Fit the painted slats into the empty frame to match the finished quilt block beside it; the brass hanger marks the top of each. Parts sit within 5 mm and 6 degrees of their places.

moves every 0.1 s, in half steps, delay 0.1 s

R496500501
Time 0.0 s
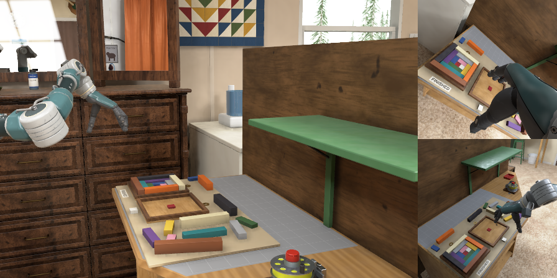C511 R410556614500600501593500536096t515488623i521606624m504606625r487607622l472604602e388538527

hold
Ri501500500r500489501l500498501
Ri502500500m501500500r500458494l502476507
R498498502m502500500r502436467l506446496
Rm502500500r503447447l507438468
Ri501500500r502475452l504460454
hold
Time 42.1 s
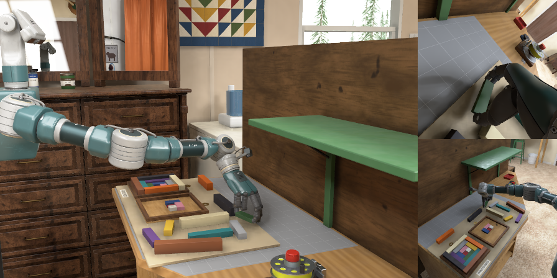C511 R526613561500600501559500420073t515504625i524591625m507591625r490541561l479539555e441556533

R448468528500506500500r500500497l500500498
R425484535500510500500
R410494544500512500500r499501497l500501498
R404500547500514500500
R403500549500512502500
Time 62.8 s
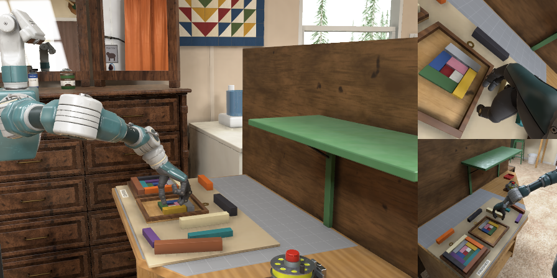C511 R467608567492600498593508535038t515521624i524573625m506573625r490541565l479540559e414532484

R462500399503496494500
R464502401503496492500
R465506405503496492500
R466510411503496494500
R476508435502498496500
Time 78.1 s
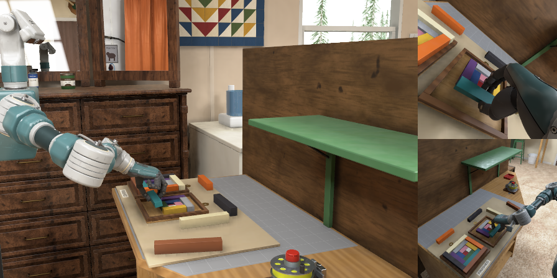C511 R451610592522597508592477531022t515528624i523564625m507564625r490542558l478541552e424558498

R494510499503502494500t501512497m500495498r500501498l500501499
R494520499502502496500t501509497i500495498
R496524502t501508498m500496499
R500524502i500496499
R503516504t501511498i499495499
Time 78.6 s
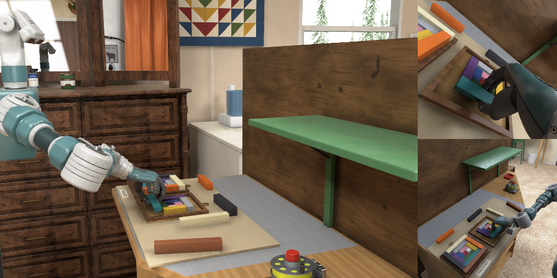C511 R451614592524597509592474529021t515528624i524564625m507564625r490543556l478542551e423561498

R502510504t501512497m499495498
R500506502
Rt501509498m499496498
Rt501508498
Ri500495499
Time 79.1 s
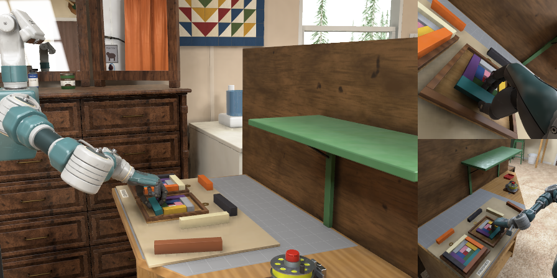C511 R452617592524597509592474529021t515528624i523564625m506564625r490543556l478542551e423562498

Ri500496499
R498500502t500506498i500497499m500497499
Rt500503500i499499500m500499500
R498502502t500499500i500501500m500501500
R498500502t500499500
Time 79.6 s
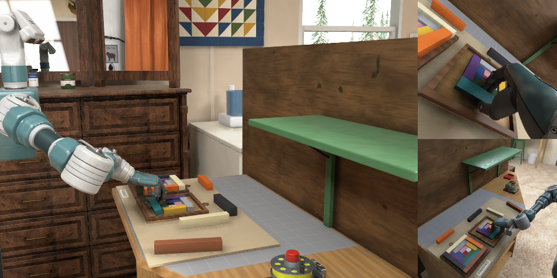C511 R452617592524597509592474529023t515527624i523565626m506564625r490543556l478542551e423562499

R498498502t500499500i500502500m500502500
Rt500498500i500503500m500503500
R498496502t500495500i500505500m500506500r500500501l500500501
R498488500t500496500i500505500r500499502l501498503
R500478502t500499500i500501500m500501500r500497504l500499503e502486496
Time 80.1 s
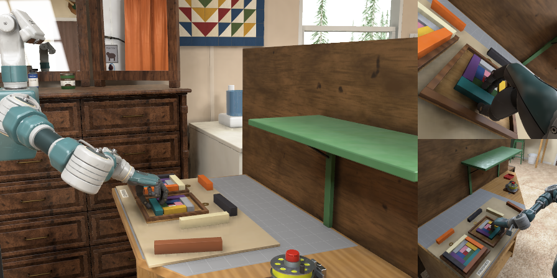C511 R452616593524597509592474529031t515523625i523569626m506569625r490543557l478542552e423562499

R507466513t500498500i500503500m500503500r500499503l501498505e513480508
R513458528r500497504
R528466552498500502500i500503500r500498503l500500503
R542482572497500506500r500498503l500500502
R550494589497500508500r500500502l500500502
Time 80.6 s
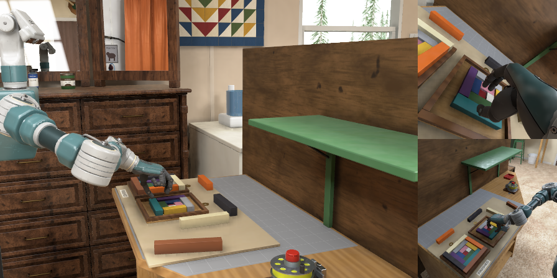C511 R458609602522597508593476529037t515521625i523573626m506573625r490539563l478540557e430560507

R553496593497500506500e544504586
R553498595498500504500r500501501e541496592
R555498593499500506500r500501501l501500501
R555498595499500506500r500501501
R555498593497502506500r500501502
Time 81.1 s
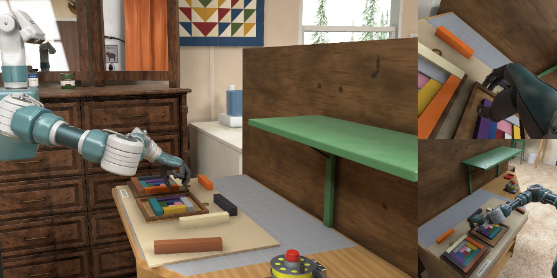C511 R470608623517598507594482530038t515521625i523573626m506573625r490540565l479539559e439560526

R553498595498500504500
R555498595498500504500r500500501e510494598
R555500593500500504500e506490601
R555500593499502506500
R552504589497502506500
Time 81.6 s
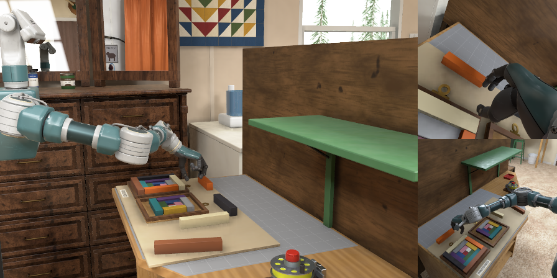C511 R486609649510599504595489529038t515521625i523573626m506573625r490540566l479539560e442558557

R548506582498500504500
R537508563500500502500
R523506539
R510502517
hold
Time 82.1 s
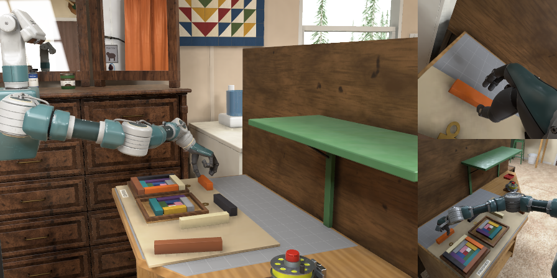C511 R494610663507600503595492529038t515521625i523573626m506573625r490540566l479539560e439558574

hold
hold
hold
hold
R496508502
R494516501
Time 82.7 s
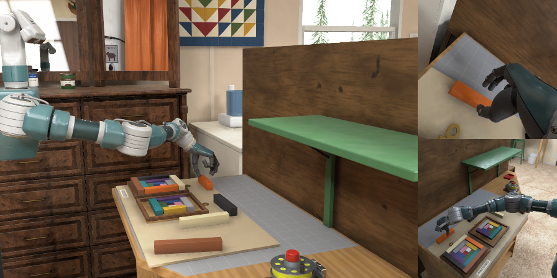C511 R494610663508600503595492529038t515521625i523573626m506573625r490540566l479539560e439558575

R494524501
R496524502t500503500i500497500m500497500
R496520502t500505500i500495500m500495500
R496512500t500505500i500494500m500495500
R498504500t500505500i500494500m500495500
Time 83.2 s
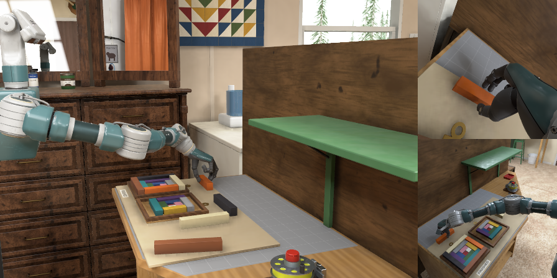C511 R494616664508600503595492529031t515524625i523570626m506570625r490540566l479539560e438561576

Rt500505500i500495500m500495500
Rt500502500i500498500m500499500
Rt501507498i500496499m500497499r500500498l500500499
Rt501514496i499493498m500494498r500500497l500500497
Rt501516495i499492497m500493497
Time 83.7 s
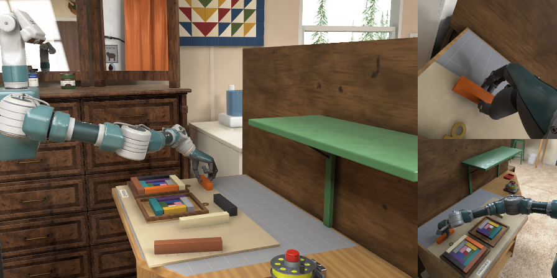C511 R494616663508600503595492529022t515528624i524565626m506566625r490540565l479539559e438561576

Rt501516495i499491497m500492497r500500497
Rr500500497l501501498
Rl501501498
R496498500r500500497l501501498
Rr500500497l500500498
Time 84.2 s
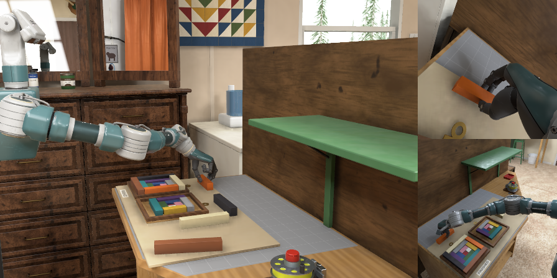C511 R494616664508600503595492529020t515529624i524564625m507565625r490540561l479540555e438561576

hold
R498498500r500501497l500500498
hold
R498490500
R498478500t502515496r499501499l500501498e506482503
R498462500e508476501
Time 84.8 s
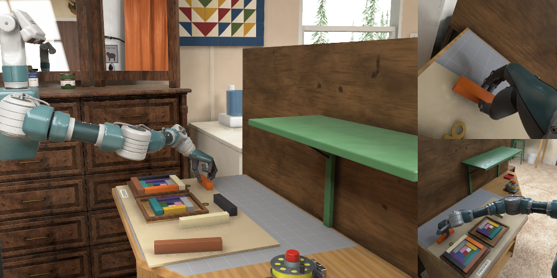C511 R494616663508600503595492529020t515529624i524564625m507565625r491541557l479541552e438561575

R496448498500498500500
R492444483500490502500r500502499
R487454460498480500500
R482472433500468500500t502514496i499493498m499493498
R475488410500454500500
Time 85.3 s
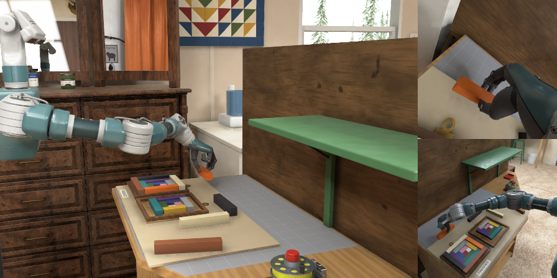C511 R493604660508600503593492535021t515529624i524564625m507565625r490543556l478542551e441555569

R471498394500446500500t501513496m499494498e507498356
R467500391500442500500e495492354
R467500391500442502500t501513497
R467500393498442502500
R468500393500444500500
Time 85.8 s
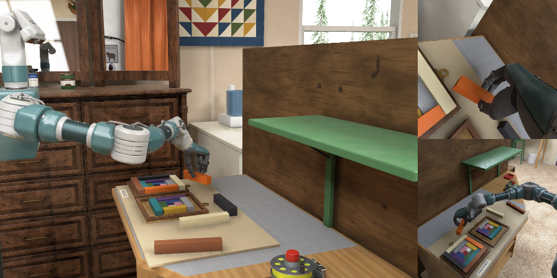C511 R486603634506600506568491573021t515529624i524564625m506565625r490543556l478542551e442554534

R469500393500442500500
R469500391500442500500t501512497i499494499m500495498
R471500392500442500500t501511497
R471500392500442500500m500496498
R471500392500442502500t501510498i499495499
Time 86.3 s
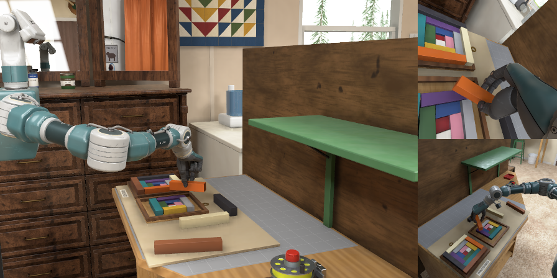C511 R478603607504600508525491596021t515529624i524564625m506565625r490543556l478542551e432552508

R470502396500444502500t501509498m500496499
R472508400500446500500t501508498m500497499e469500460
R476510417498456500500i500496499e477496471
R483508442498468500500t500507498l500500501e488496484
R490506469498482502500r500500501
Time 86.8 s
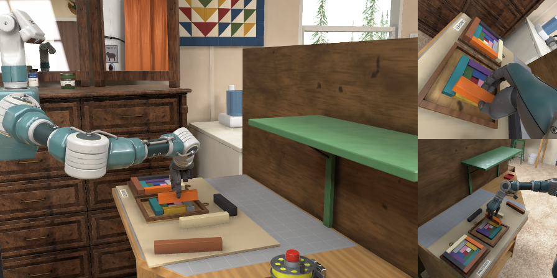C511 R472604581501600509479491597021t515528624i524565626m506565625r490543556l478542551e423552495

R493502489500492502500t500506498
Rt501508498i499496499
Rt501509498
Rt501511497i499495498m500496498
Rt501512497i499494498m500495498r500500499
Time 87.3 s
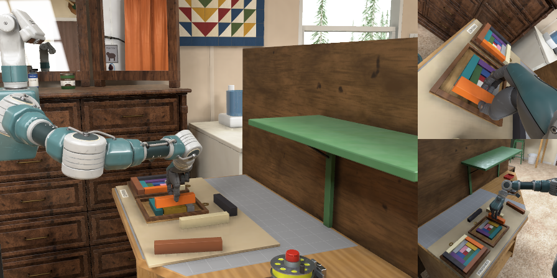C511 R470605577499600509471491595022t515528624i524564626m506565625r490543557l478542552e423552494

Rl500500499
R500500502t501514496i499493498m499494498
Rt502515496i499492498m499493498
hold
hold
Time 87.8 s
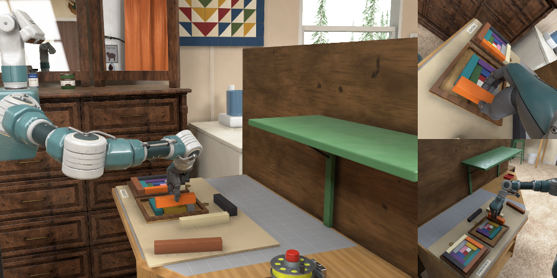C511 R471605577499600509471492595021t515529624i524564625m506565625r490543556l478542551e423552495

R502502502498498500500
R504510502496498502500t501514496i499493498m500495498
R504520502496498502500t501513497
R500526504t501512497i499494498
R495522505
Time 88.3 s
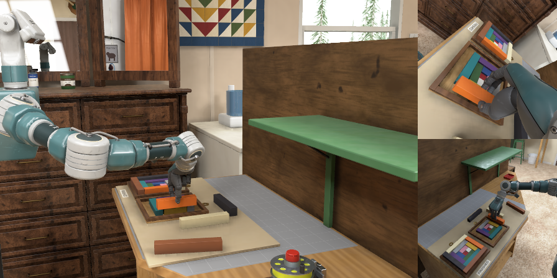C511 R472608577498600507470493595021t515529624i524564625m506564625r490543556l478542551e424554497

R493514509t501511497m500496499
R495510507
R497512506
R498514502
R498512500
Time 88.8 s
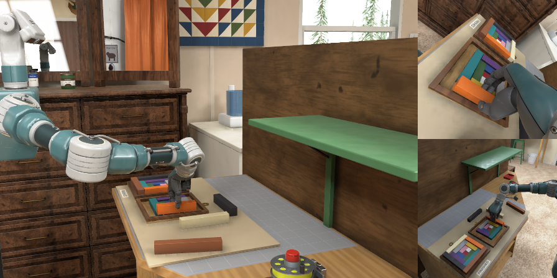C511 R471612578498600507470493595021t515529624i523564625m506565625r490543556l478542551e424555497

R498508500
R498504500
hold
hold
hold
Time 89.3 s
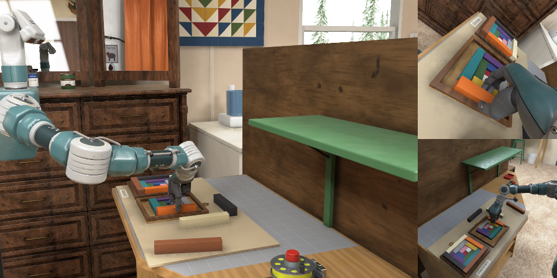C511 R471614578498600507470493595021t515529624i523564625m506565625r490543556l478542551e424556498

R498500502t500505499i500497499m500498499
Rt499500500i500499500m500499500
Rt500499500i500501500m500501500
Rt500499500i500502500m500502500
R498496502t500499500i500503500m500503500
R498494502t500498500i500503500m500504500
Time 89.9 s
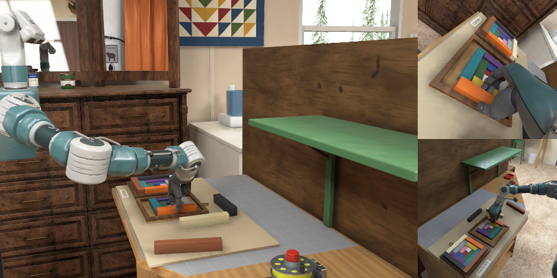C511 R471614578498600507470493595024t515526625i524565625m507566625r490543556l478542551e424556498

R498488500t500496500i500504500m500505500r500499504l501499503
R502480496t500498500i500502500m500502500l500499503
R518472486498500500500t500496500i500505500m500504500r500498507l501498506
R535468474496500500500t500497500l500499503
R555478458496500498500r500500503
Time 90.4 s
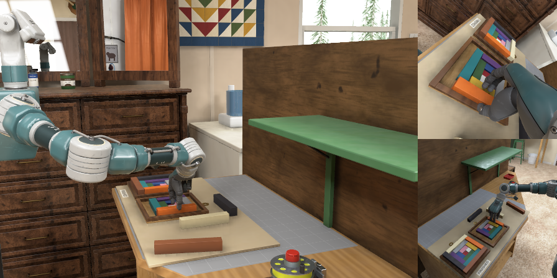C511 R474610576499600506470494595034t515523624i524571625m507571625r490541561l478540555e425554498

R569492448494500497500r500500502l500500502
R571504444494498499500r500500502e522496531
R567508450494498499500e528494538
R551506462r500500502l501500502
R531504476496500498500r500499501
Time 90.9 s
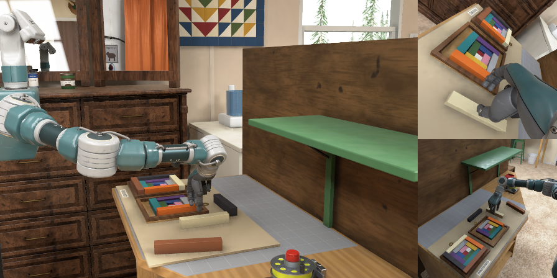C511 R489609564499600502470498595038t515521624i524573625m507573625r490541565l478539558e429553504

R511500489
R502498496
hold
hold
R496508503
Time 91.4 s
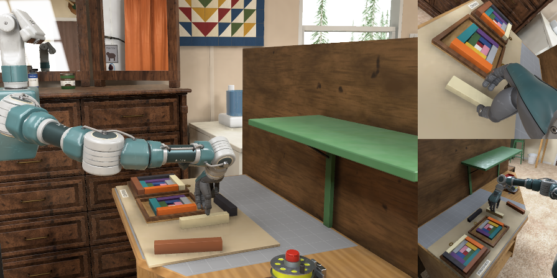C511 R494610561500600501469499595038t515521624i524573625m507573625r490540566l479539559e431553506

R496516503
R496524503
R498524502t500503500i500498500m500497500
R498520502t500505500i500496500m500495500
R498510500t500505500i500496500
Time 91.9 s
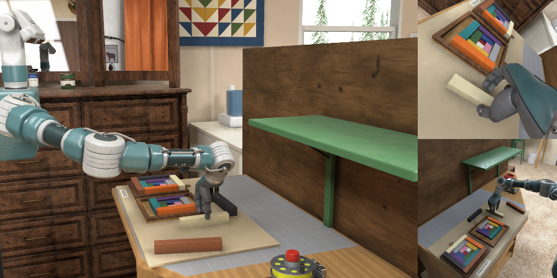C511 R494615561500600501469499595035t515522624i524572625m507572625r490540566l479539559e431556507

Rt500505500i500496500m500495500
R496500502t500505500i500496500m500495500
Ri500496500
Rt500501500i500500501m500499500
R498498500t501507498i500498499m500497498r500500499l500500499
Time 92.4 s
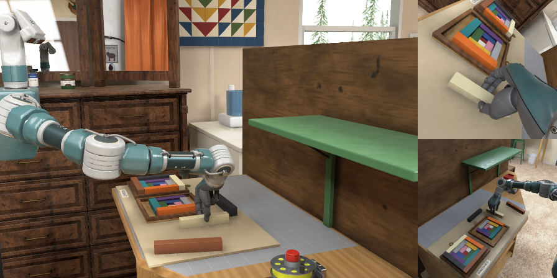C511 R494616561500600501470499595024t515528625i524567625m507566626r490540566l479539559e431556507

Rt501513496i499495498m499494497r500500497l500500497
R498496502t501515495i499494498m499493497
R498486502i499494498m499493497r500500497
R498470502t501515495i499493498m500491497r500500497l501501498
R498452502t501515496i499492498l501501498
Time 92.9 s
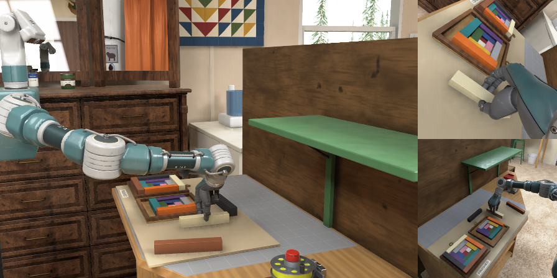C511 R494615561500600501469499595021t515530624i523566625m506565625r490540563l479539556e431555507

R495442505498504500500r500500497l501501498
R492448515498516502500r500500497l500500498
R490462529500530502500e488482478
R489482543500546500500i500493498r500501497l500500498
R488492553500558500500
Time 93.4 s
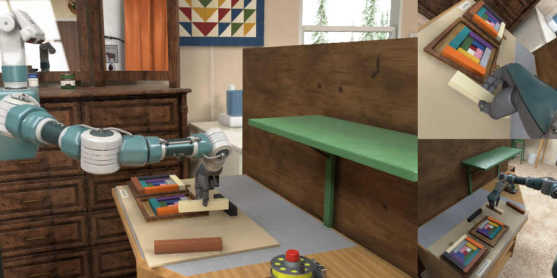C511 R493604564499600500480500598021t515530624i523566625m506565625r491540559l479540553e430551504

R485498557500564500500
R487498559500566500500m499492497r499501499l500501499
R487498559500566500500
R487498559500564500500t500515496i499494499r499501499
R485498559500564500500e509486509
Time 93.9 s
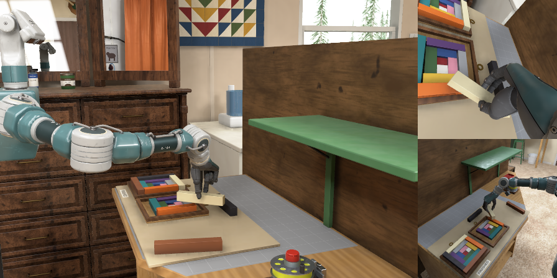C511 R491603578499600500533501594021t515530624i524565625m506565625r490541557l479541552e426549498

R485498561500566500500e516484518
R485500559500566502500t501514496m500493498r500502499e522496531
R487500559500566502500t501513496i499495498e529506544
R489504555498564500500t501512497
R490508551498558500500t501511497i499496499m500494498
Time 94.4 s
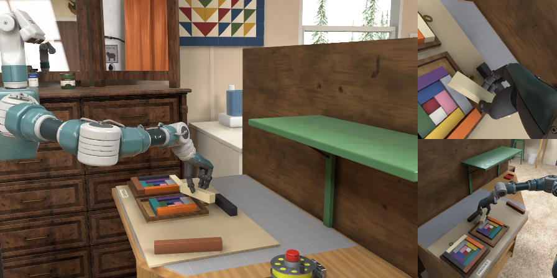C511 R487603594497600500582502557021t515530624i524566625m506565625r490543556l478542551e432548507

R491508539500544500500
R493504525500528498500t500512496i500495499m500493497
R495500511500514498500
hold
hold
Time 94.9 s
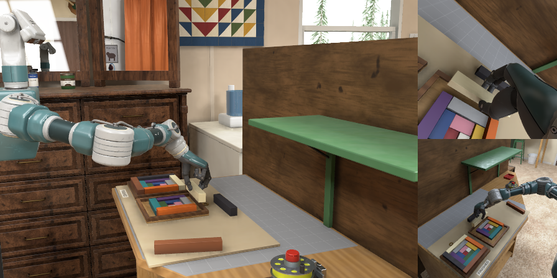C511 R486605601498600500595502533021t515530624i524566625m506565625r490543556l478542551e436550513

Rt501514496i499494498m500492497
R498500502t501515496i499493498
R494504501498500498500
R492512501498500496500
R492522501498500496500
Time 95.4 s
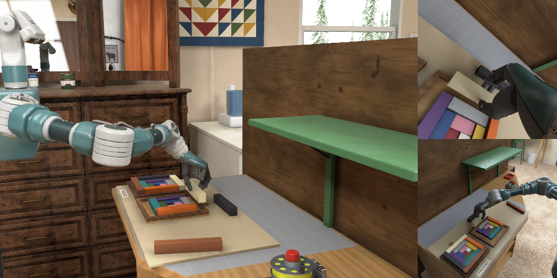C511 R486606601499600500595501532021t515530624i524565625m507565625r490543556l478542551e436550514

R494526501
R492522501
R488514499t501514496i499495499m499492497
R490510497
R496510498
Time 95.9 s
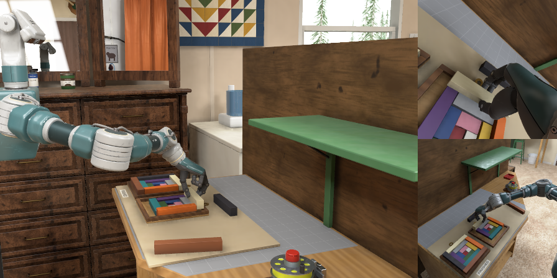C511 R484611601500600500595500532021t515530624i524566625m507565625r490543556l478542551e435553513

R498514498
R500512498t501513496
R498508498m500493497
R498504500
hold
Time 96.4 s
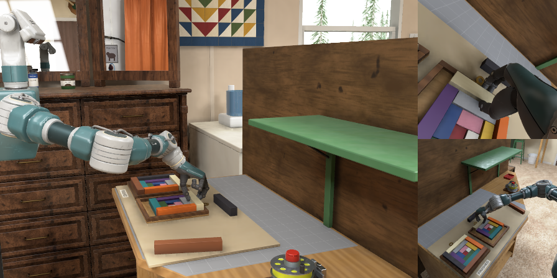C511 R484614600500600500595500532021t515530624i524566625m507565625r490543556l478542551e435554513

hold
R498502502t501507499i500497500m500496499
Rt500500501i500499500m500499500
Rt500499500i500501500m500501500
R498502502t500498500i500502500m500502500
Rt500497499i500502499m500502499
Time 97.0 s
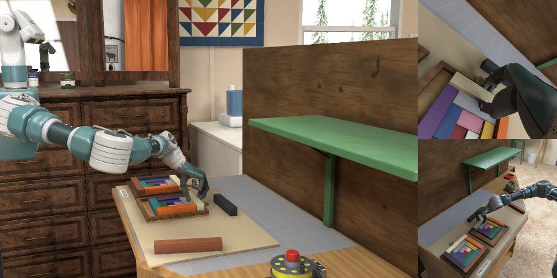C511 R484614600500600500595500532023t515529624i524567626m507567625r490543556l478542551e435555513

R496498502t500497500i500503500m500502500
R498492500t500495500i500503500m500503500e500490496
R504482500t500495500
R520472498t500494500i500503500m500504500r500498504l500499502
R539468497l500498505
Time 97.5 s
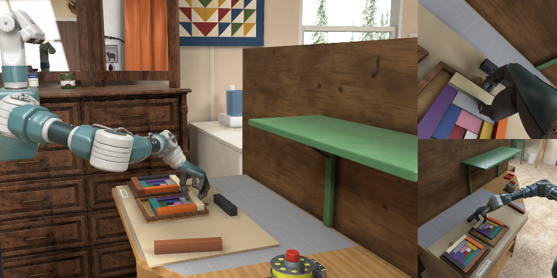C511 R485613600500600500595500532031t514525624i524571625m507570625r490543556l478542551e435553513

R565478492500498500500m499502500r500498507l500499504
R584492490r500500504
R590502489502498500500r500500503l500500502
R582506492r500500502e513498530
R559506493t501500501r500500502
